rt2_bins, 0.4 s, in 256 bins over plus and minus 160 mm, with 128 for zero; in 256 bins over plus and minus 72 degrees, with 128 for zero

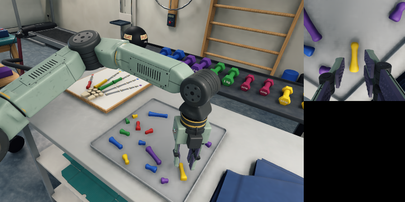R 583 -350 58, 0 0 -100, 66 -75 0, 30. Base. Camera 212 -480 511, 68 47 -55, 59 -80 5

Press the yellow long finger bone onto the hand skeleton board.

0 129 128 118 128 128 128 191 128 128 128
